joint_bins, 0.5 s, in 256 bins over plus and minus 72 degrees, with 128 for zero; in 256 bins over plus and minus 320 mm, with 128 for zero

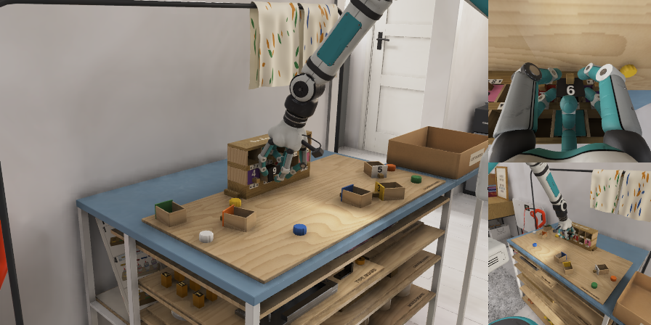R joints 5 42 102 -6 15 -25, 685 -58 81, 35 -6 -93, 85 44 30, 42, tips 0 -35 147, 33 -11 147, 21 25 148, 12 -18 93, -28 -10 146. Torso joints 655. Base. Camera 83 1043 487, 51 -80 -30, -84 -54 1

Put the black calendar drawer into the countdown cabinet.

128 128 128 128 128 128 78 128 128 128 128 128 128 135 135 130 129 129 128 119 124 130 128 128 128 128
